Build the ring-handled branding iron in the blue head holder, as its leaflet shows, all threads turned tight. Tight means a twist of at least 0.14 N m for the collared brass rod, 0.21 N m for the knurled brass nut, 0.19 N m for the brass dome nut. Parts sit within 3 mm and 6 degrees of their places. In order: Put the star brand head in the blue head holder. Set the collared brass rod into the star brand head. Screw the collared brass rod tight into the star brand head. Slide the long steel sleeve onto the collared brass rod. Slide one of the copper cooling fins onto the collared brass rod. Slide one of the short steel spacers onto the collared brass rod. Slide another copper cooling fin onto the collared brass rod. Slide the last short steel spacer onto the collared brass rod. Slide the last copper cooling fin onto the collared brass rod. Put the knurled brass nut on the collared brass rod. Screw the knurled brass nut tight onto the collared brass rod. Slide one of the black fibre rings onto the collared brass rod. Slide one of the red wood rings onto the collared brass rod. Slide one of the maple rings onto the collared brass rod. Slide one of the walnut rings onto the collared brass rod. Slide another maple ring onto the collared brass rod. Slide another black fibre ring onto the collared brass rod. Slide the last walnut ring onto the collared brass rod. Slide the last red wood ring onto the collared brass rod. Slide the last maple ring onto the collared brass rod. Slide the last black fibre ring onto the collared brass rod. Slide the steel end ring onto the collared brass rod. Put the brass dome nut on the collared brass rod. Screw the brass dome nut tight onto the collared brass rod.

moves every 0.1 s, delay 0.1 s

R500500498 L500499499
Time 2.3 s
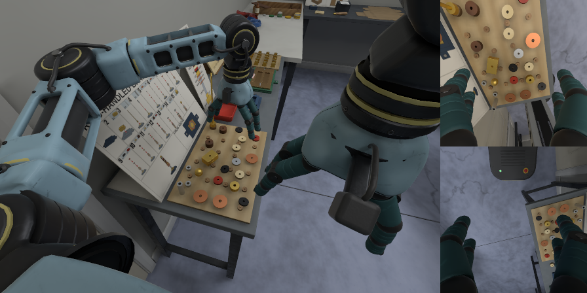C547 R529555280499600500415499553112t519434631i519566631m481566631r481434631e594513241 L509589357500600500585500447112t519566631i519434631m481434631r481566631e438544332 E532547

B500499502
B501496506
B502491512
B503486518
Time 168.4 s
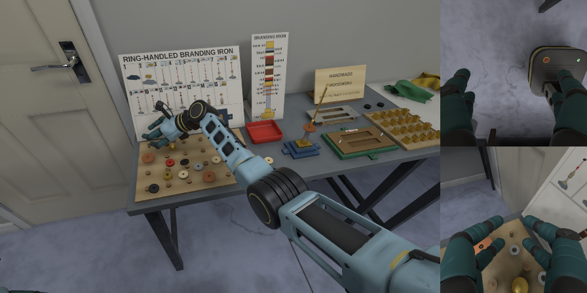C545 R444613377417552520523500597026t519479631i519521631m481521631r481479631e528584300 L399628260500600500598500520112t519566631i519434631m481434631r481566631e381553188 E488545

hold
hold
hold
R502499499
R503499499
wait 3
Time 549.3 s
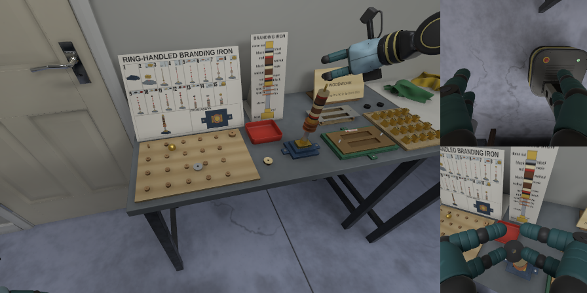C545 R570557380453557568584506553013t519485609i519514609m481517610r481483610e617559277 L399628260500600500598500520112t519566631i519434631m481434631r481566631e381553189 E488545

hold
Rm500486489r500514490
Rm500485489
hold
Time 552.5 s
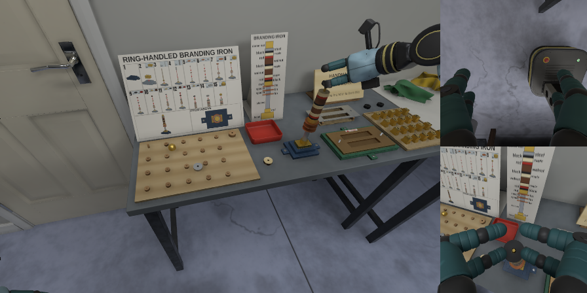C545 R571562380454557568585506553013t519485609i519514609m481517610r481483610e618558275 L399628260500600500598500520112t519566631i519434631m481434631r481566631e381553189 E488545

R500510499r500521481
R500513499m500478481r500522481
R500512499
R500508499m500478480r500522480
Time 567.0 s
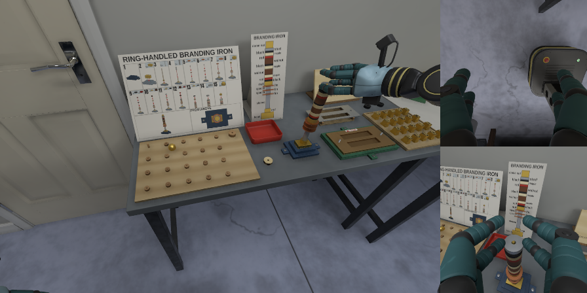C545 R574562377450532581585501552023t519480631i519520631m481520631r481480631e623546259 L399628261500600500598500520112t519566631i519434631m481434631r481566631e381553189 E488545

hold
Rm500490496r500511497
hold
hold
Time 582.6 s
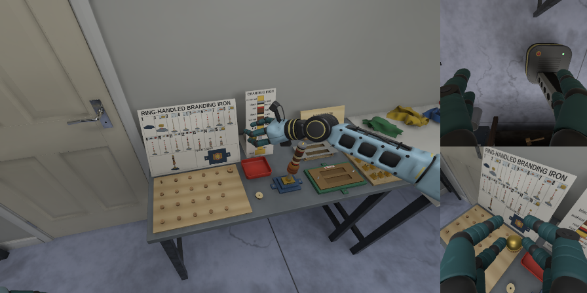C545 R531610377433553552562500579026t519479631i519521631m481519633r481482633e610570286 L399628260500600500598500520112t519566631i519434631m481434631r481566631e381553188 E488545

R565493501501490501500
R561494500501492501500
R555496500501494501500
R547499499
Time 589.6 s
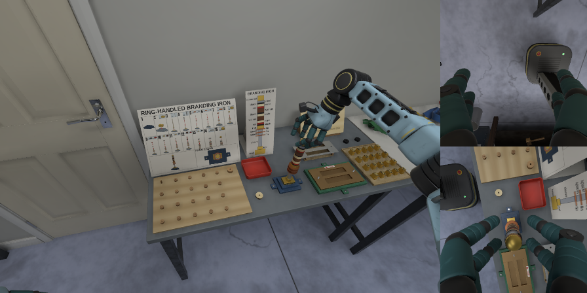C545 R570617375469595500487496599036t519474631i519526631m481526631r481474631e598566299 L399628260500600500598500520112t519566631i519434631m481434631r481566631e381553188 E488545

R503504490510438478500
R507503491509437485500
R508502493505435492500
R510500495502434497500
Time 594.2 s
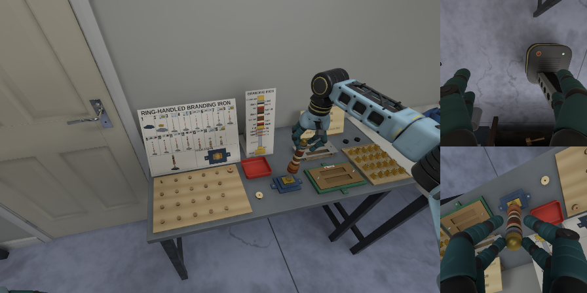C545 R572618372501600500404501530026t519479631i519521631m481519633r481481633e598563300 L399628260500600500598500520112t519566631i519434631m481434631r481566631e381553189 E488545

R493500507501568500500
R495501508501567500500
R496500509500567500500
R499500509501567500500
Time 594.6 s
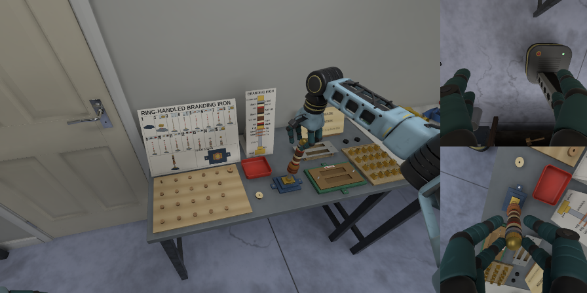C545 R570618374501600500446501584026t519479631i519521631m481518633r481481633e594565302 L399628260500600500598500520112t519566631i519434631m481434631r481566631e381553188 E488545

R501500510501568500500e489499507
R503500510501568500500e490498506
R505500509501568500500e490498507
R507500507501567500500
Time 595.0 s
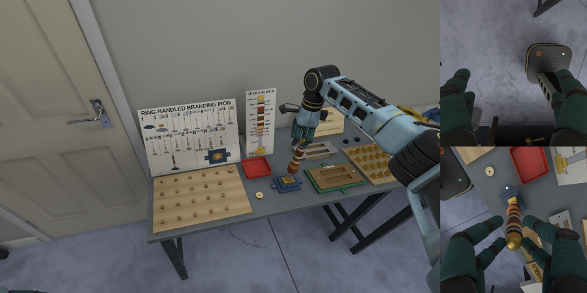C545 R570618378500600499532500595026t519479631i519521631m481518633r481481633e591565305 L399628260500600500598500520112t519566631i519434631m481434631r481566631e381553188 E488545

R508500506501567500500
R509500504501567500500
R510500503501568499500
R511500501500568499500
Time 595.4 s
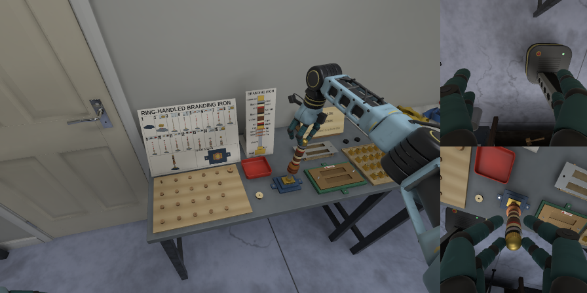C545 R571618380500600500585500552026t519479631i519521631m481518633r481481633e588565306 L399628260500600500598500520112t519566631i519434631m481434631r481566631e381553188 E488545

R511500499500567500500e501501499
R511500496501565500500e507500497
R510500495501562499500
R508500495500551499500
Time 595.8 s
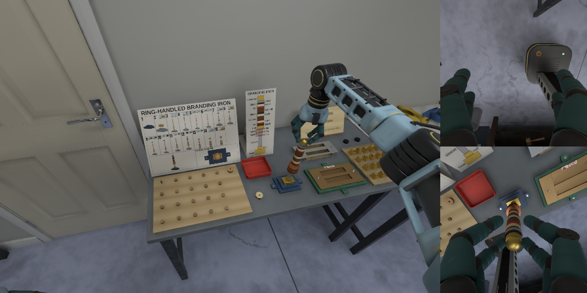C545 R575618381500600500594500467026t519479631i519521631m481518633r481481633e589566305 L399628260500600500598500520112t519566631i519434631m481434631r481566631e381553188 E488545

R505500495500538500500
R503500496500523500500
hold
hold
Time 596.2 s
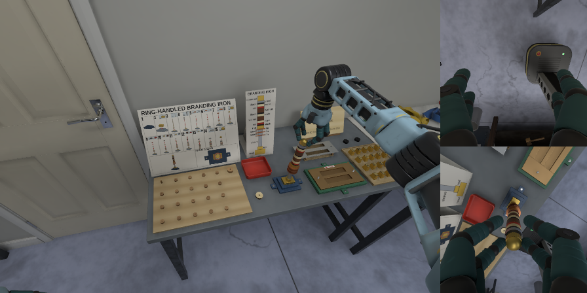C545 R577618379500600500566500425026t519479631i519521631m481518633r481481633e591566304 L399628260500600500598500520112t519566631i519434631m481434631r481566631e381553188 E488545

hold
hold
R500500499500499500500m500493498r500507498
Rm500498499r500502499
R500500500500498500500t500499500i500501500m500501500r500499500
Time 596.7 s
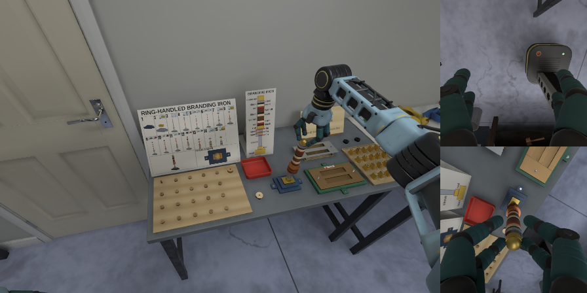C545 R577618379500600500564500423026t519479631i519521631m481518633r481481633e591566304 L399628260500600500598500520112t519566631i519434631m481434631r481566631e381553188 E488545

R500500500500496500500t500496500i500504500m500503500r500497500
R499500501500487500500t500494500i500506500m500505500r500495500
R497500501500475500500t500497500i500504500m500510499r500491499
R495499502500460500500t500499500m500506499r500494499
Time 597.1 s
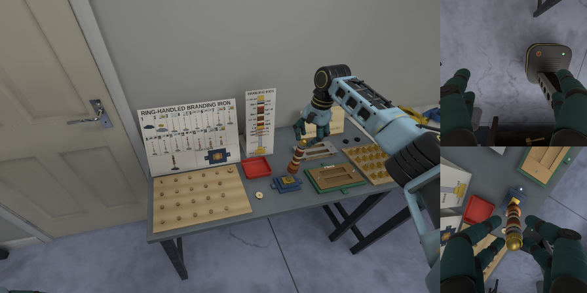C545 R577619380500600499569499427032t519475631i519524631m481521633r481478633e590566304 L399628260500600500598500520112t519566631i519434631m481434631r481566631e381553188 E488545

R493499503500447500500m500502499r500498499
R491499502500439500500m500499499
R490500500500435500500r500501499e496496503
R490500498500433501500
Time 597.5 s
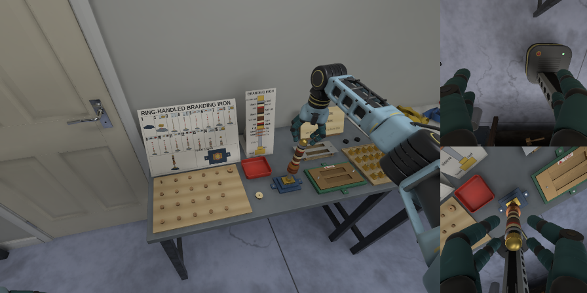C545 R575618381501600499597499474035t519474631i519526631m481527632r481473632e588566306 L399628260500600500598500520112t519566631i519434631m481434631r481566631e381553188 E488545

R490499497500433501500
R491499495500433501500
R492499493500433500500
R493500491500433500500
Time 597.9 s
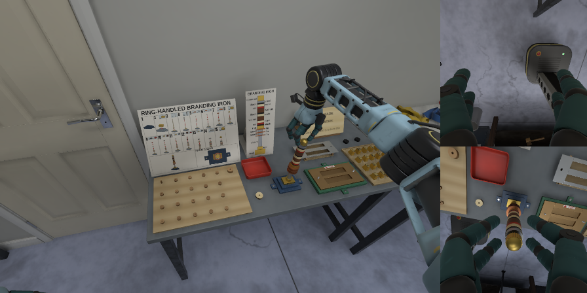C545 R571619380501600500586500550035t519474631i519526631m481526631r481474631e588565306 L399628260500600500598500520112t519566631i519434631m481434631r481566631e381553188 E488545

R495500490500432501500e508498497
R497500489499433501500e509497495
R499499488499433501500e510497495
R501499488499433500500e510497494
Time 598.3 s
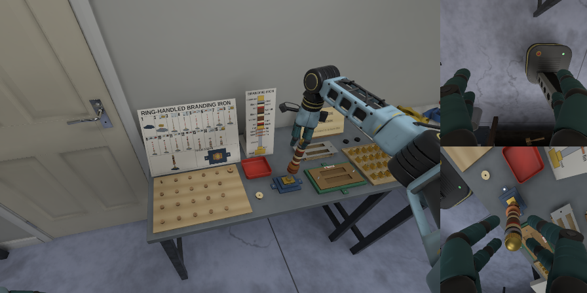C545 R569619378500600500524500597035t519474631i519526631m481526631r481474631e591565304 L399628260500600500598500520112t519566631i519434631m481434631r481566631e381553188 E488545

R503499488499433500500
R505499489499433500500
R506500490499433500500
R508500492499433500500
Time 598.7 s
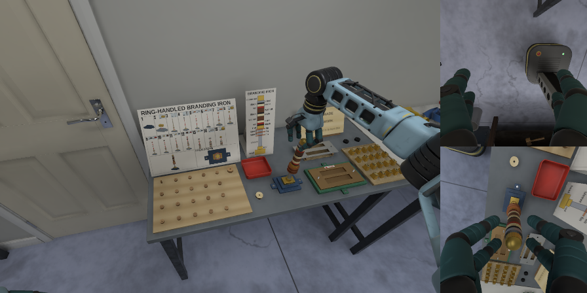C545 R570618374501600500448500586035t519474631i519526631m481526631r481474631e595564302 L399628260500600500598500520112t519566631i519434631m481434631r481566631e381553188 E488545

R509500494499433501500
R510499495499433501500
R511499497500432500500
R511499500500432500500e503495498
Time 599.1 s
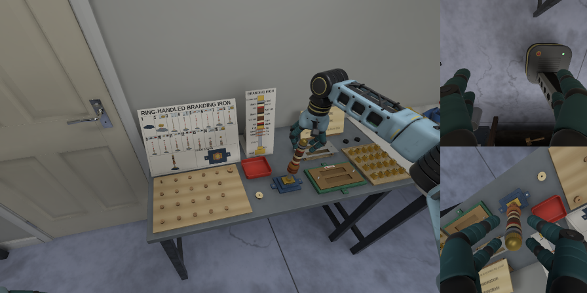C545 R572618372500600500406500533035t519474631i519526631m481526631r481474631e598564300 L399628260500600500598500520112t519566631i519434631m481434631r481566631e381553188 E488545

R511500502500433500500
R510499504500433500500
R509500505500433500500
R507499506500435500500
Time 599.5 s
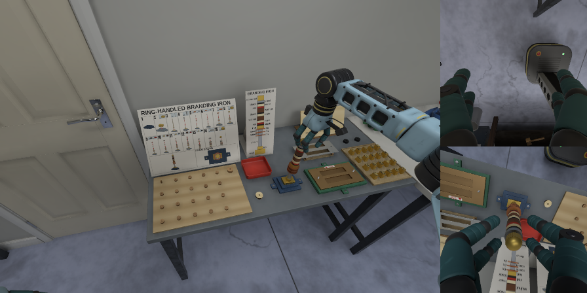C545 R576618372500600500410500455035t519474631i519526631m481526631r481474631e599563299 L399628260500600500598500520112t519566631i519434631m481434631r481566631e381553188 E488545

R505499507500439500500
R503499506500449500500
R502499505500462500500
R501499502501477500500
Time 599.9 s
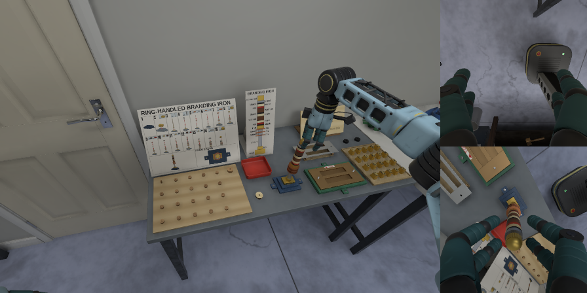C545 R578618375500600499472499404035t519474631i519526631m481526631r481474631e596563301 L399628260500600500598500520112t519566631i519434631m481434631r481566631e381553188 E488545

hold
hold
hold
hold
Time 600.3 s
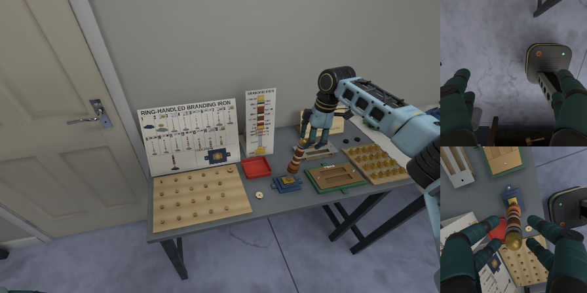C545 R578618376500600500491500400035t519474631i519526631m481526631r481474631e596563301 L399628260500600500598500520112t519566631i519434631m481434631r481566631e381553188 E488545

Rt500505500i500495500m500492500r500508500
hold
Rm500491500r500508501
Rt500501500m500491499r500508500
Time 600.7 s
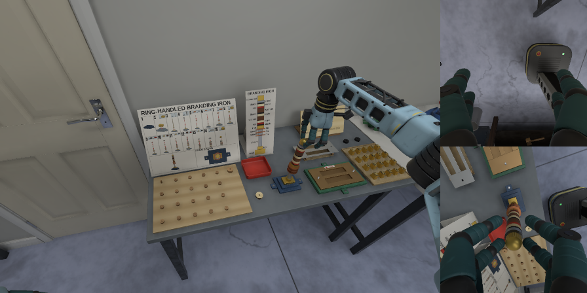C545 R578618376500600500491500400027t519479631i519522631m481520632r481480631e596563301 L399628260500600500598500520112t519566631i519434631m481434631r481566631e381553188 E488545

Rm500491499r500508500
Rm500490498r500510498
hold
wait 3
R500500497500512500500
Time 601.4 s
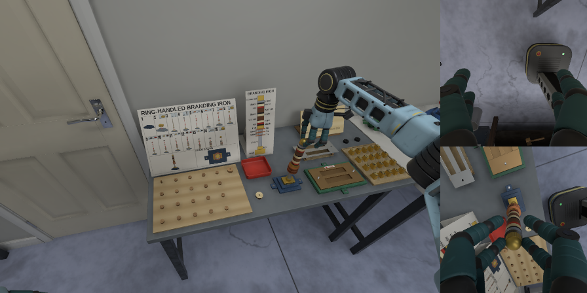C545 R578618376500600500491500400026t519479631i519521631m481518632r481481633e596563301 L399628260500600500598500520112t519566631i519434631m481434631r481566631e381553188 E488545

R500500495500525500500e503496499
R498501493500542500500e504498498
R497500492500555500500
R494500491500563500500
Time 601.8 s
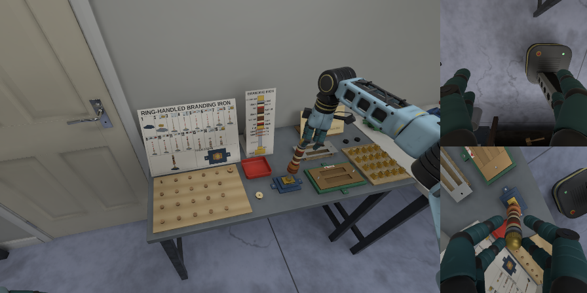C545 R578618375500600500460500408026t519479631i519521631m481518632r481481633e597562301 L399628260500600500598500520112t519566631i519434631m481434631r481566631e381553188 E488545

R493500492500566500500
R492500494500568500500
R491501495499568500500
R490501497499569500500e496502502
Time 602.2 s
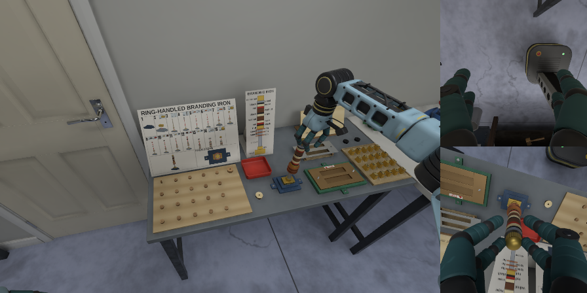C545 R576618373500600501411501454026t519479631i519521631m481518633r481481633e599563299 L399628260500600500598500520112t519566631i519434631m481434631r481566631e381553189 E488545

R490501499500569500500e495500504
R490500502500569500500
R491500504500568500500
R492500506500566500500
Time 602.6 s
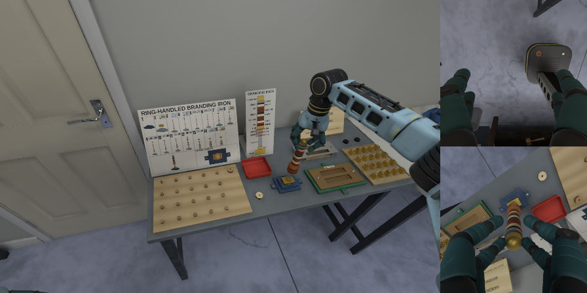C545 R572619372501600500409501542026t519479631i519521631m481518633r481481633e597564300 L399628260500600500598500520112t519566631i519434631m481434631r481566631e381553189 E488545

R494500506501563500500
R495500505501552500500
R498500504501539500500
R499500502500523500500
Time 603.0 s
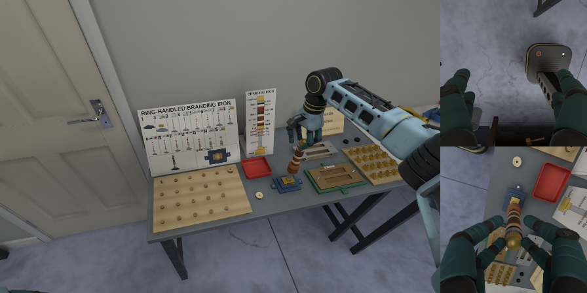C545 R570619375501600500457501590026t519479631i519521631m481518633r481481633e594565302 L399628260500600500598500520112t519566631i519434631m481434631r481566631e381553188 E488545

hold
hold
hold
hold
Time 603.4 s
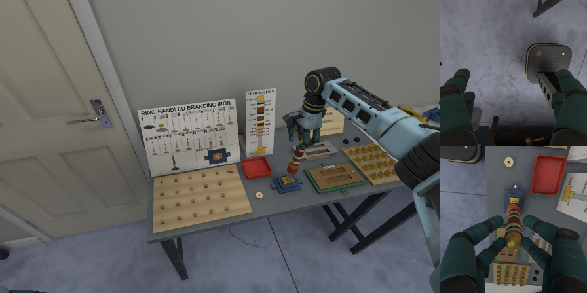C545 R569619375501600499470501595026t519479631i519521631m481518633r481481633e593565303 L399628260500600500598500520112t519566631i519434631m481434631r481566631e381553188 E488545

hold
hold
R501501499
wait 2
R501501501501512500500
R500501504501526500500e496498503
R501501506501543500500e494497505
R501501508500555500500
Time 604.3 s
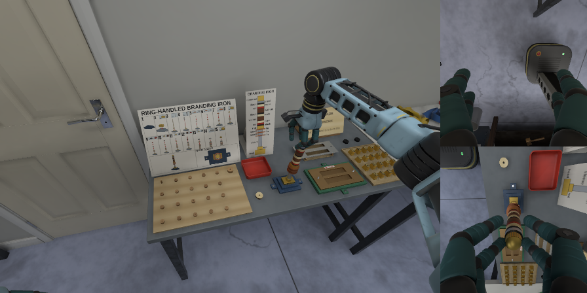C545 R569619376501600500487500599026t519479631i519521631m481518633r481481633e593565303 L399628260500600500598500520112t519566631i519434631m481434631r481566631e381553189 E488545

R503501509500563500500
R505501508501567500500
R507501507501568500500
R508500506501569500500
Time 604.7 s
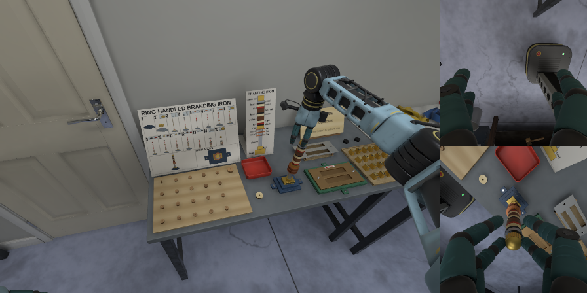C545 R570619379501600499556500583026t519479631i519521631m481518633r481481633e590565305 L399628260500600500598500520112t519566631i519434631m481434631r481566631e381553188 E488545

R510500504501569500500
R510501503501569500500
R511501501501569499500e501499499
R511501499501568499500
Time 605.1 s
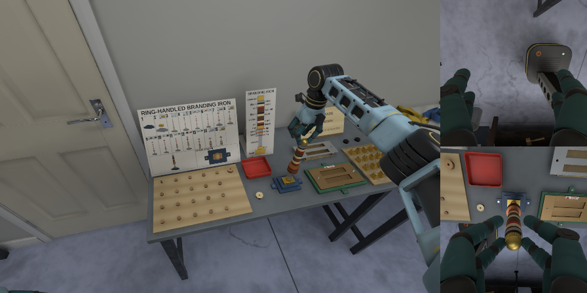C545 R573619381500600500599500517026t519479631i519521631m481518633r481481633e588566306 L399628260500600500598500520112t519566631i519434631m481434631r481566631e381553188 E488545

R511500497501567499500
R509500495501563500500
R507501495500552500500
R506501495500539500500
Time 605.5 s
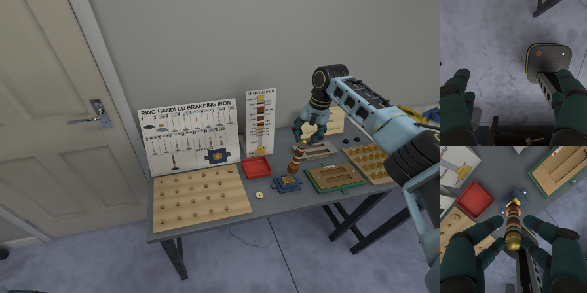C545 R576619380500600500587500451026t519479631i519521631m481518633r481481633e590566305 L399628260500600500598500520112t519566631i519434631m481434631r481566631e381553188 E488545

R503500496500523500500
hold
hold
R501501499
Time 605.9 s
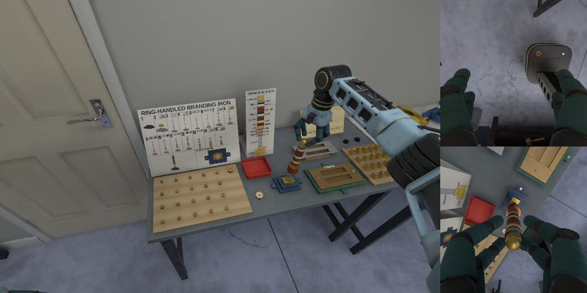C545 R577619379500600500564500423026t519479631i519521631m481518633r481481633e591567304 L399628260500600500598500520112t519566631i519434631m481434631r481566631e381553188 E488545

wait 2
Rm500495499r500505499
R500500499500499500500m500501500r500501500
R500500499500498500500t500498500i500502500m500502500r500498500
R500500499500496500500t500495500i500505500m500504500r500496500
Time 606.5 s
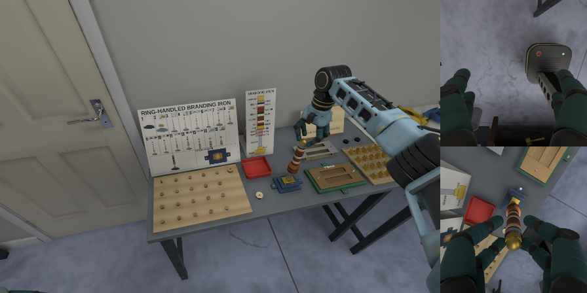C545 R577619379500600500564500423026t519479631i519521631m481519633r481481633e591567304 L399628260500600500598500520112t519566631i519434631m481434631r481566631e381553188 E488545

R499500500500487500500t500495500i500506500m500510499r500490499
R497500502500475500500t500497500i500503500m500507499r500493499
R495499503500459500500m500504499r500497499
R492499503500447500500m500500499r500500499e493495504
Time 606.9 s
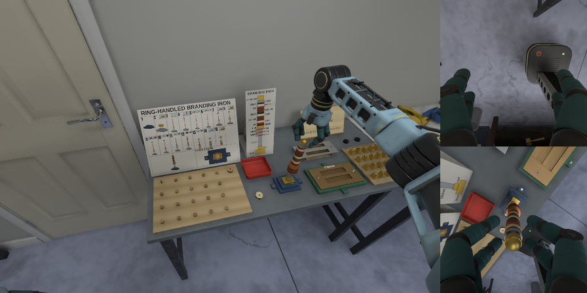C545 R577619379500600500571500430035t519474631i519525631m481525632r481475633e590567304 L399628260500600500598500520112t519566631i519434631m481434631r481566631e381553188 E488545

R491499502500439500500m500499499r500501499e494495504
R490499501500435500500e495495503
R490499499500433500500
R490499497500433501500
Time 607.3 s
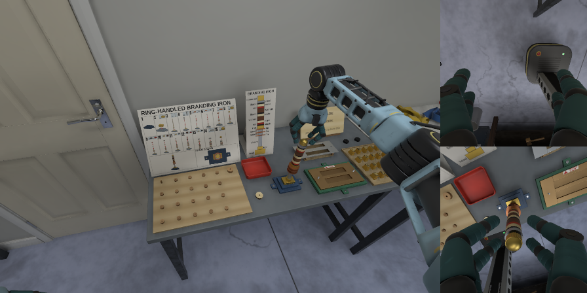C545 R574619381501600499600499493036t519474631i519526631m481526631r481474631e588565306 L399628260500600500598500520112t519566631i519434631m481434631r481566631e381553188 E488545

R491500494500433501500
R492500492500433501500
R494500491500433500500
R495499490500433500500
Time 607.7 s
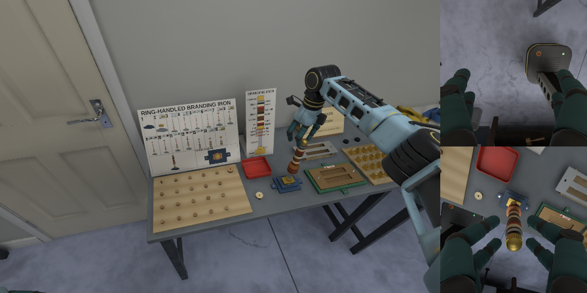C545 R571619380500600500581500559036t519474631i519526631m481526631r481474631e589565305 L399628260500600500598500520112t519566631i519434631m481434631r481566631e381553188 E488545

R497499489499433500500e508497496
R499499488499433500500e509497496
R501500488499433500500e510496495
R503500489499433501500
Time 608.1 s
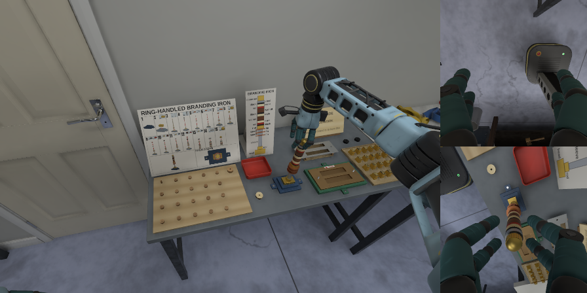C545 R569619376501600500505500600036t519474631i519526631m481526631r481474631e592565303 L399628260500600500598500520112t519566631i519434631m481434631r481566631e381553188 E488545

R505500490499433501500
R507499491499433501500
R508499492499433500500
R509499493500433500500
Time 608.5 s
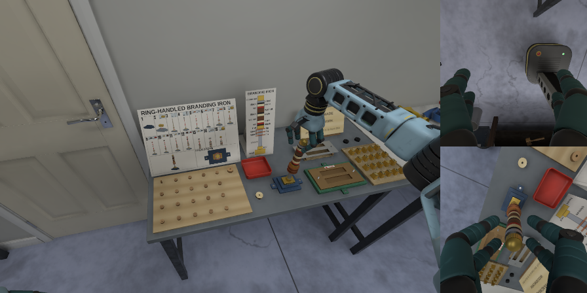C545 R570619373500600500440500580036t519474631i519526631m481526631r481474631e596564301 L399628260500600500598500520112t519566631i519434631m481434631r481566631e381553188 E488545

R510500495500432500500
R511500498500432500500e504496498
R511500500499433500500e501495500
R511499502499433500500e500494500
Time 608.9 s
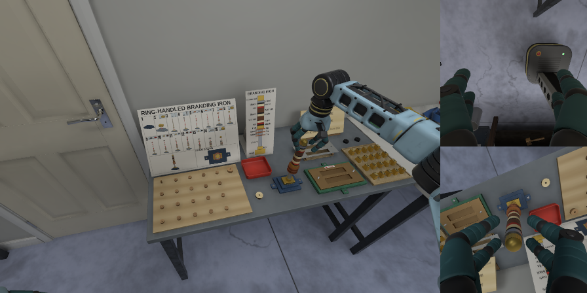C545 R573619372500600500400500503036t519474631i519526631m481526631r481474631e599564299 L399628260500600500598500520112t519566631i519434631m481434631r481566631e381553188 E488545

R510499504500433500500
R509499505500433500500
R507499507500435500500
R505499507500439500500
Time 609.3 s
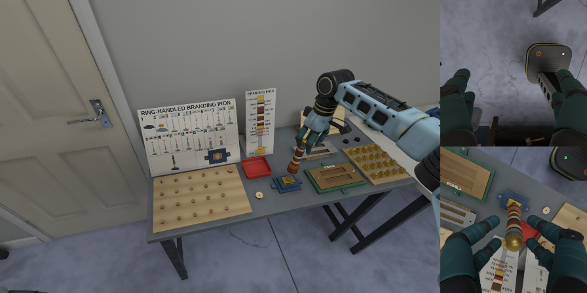C545 R577619373500600500427500431036t519474631i519526631m481526631r481474631e598563300 L399628260500600500598500520112t519566631i519434631m481434631r481566631e381553188 E488545

R503499506500449500500
R502499505501462500500
R502499502501477500500
hold
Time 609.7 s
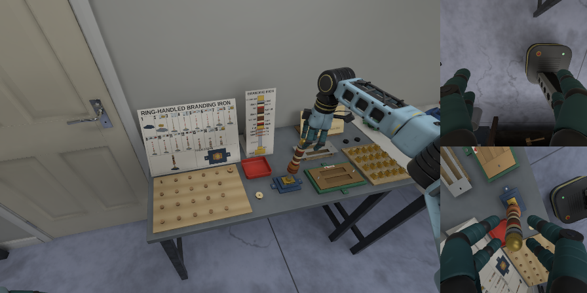C545 R578619375500600499482499402036t519474631i519526631m481526631r481474631e596563301 L399628260500600500598500520112t519566631i519434631m481434631r481566631e381553188 E488545

R500500499
R500500499
hold
hold
